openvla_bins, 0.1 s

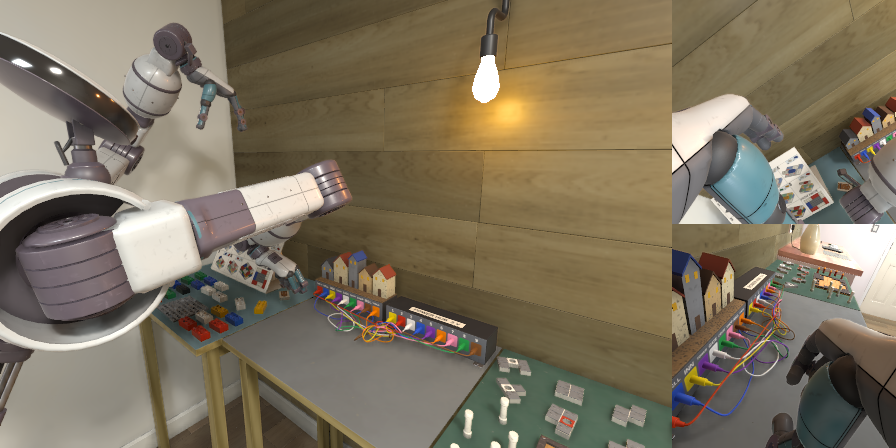R -136 230 1152, 31 86 39, 69 7 -72, 23, tips 24 28 133, 25 88 135, 9 54 93. L -358 -313 1066, 2 98 22, -69 17 -71, 119, tips 21 14 152, 30 -130 154, 6 -130 154. Base. Camera 570, -2 -98 -22

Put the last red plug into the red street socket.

121 129 109 128 125 131 49 128 128 128 128 128 128 128 128 128 128 128 128 128 128 128 255 128 128 128 128 128 128 128 128 128 128 128 128
